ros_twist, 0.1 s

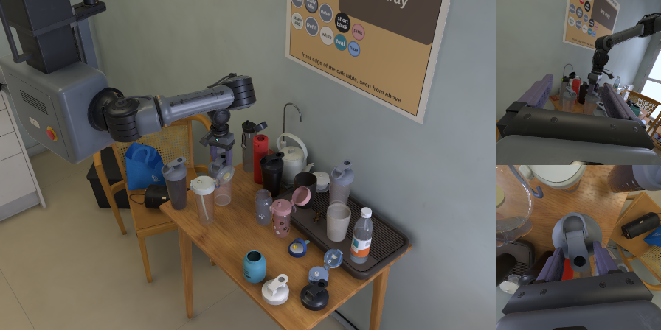R 468 -188 205, 0 0 -100, -22 98 0, 56. L 311 147 354, 70 -69 17, -70 -71 0, 94. Base. Camera -643 -1297 1410, 59 52 -62, 65 -76 -2

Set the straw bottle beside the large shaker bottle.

right_twist: {linear: {x: 0.000, y: 0.000, z: 0.064}, angular: {x: 0.00, y: 0.00, z: 0.00}}
right_gripper: {position: 0.056}
left_twist: {linear: {x: 0.000, y: 0.000, z: 0.000}, angular: {x: 0.00, y: 0.00, z: 0.00}}
left_gripper: {position: 0.094}
cmd_vel: {linear: {x: 0.000, y: 0.000}, angular: {z: 0.00}}
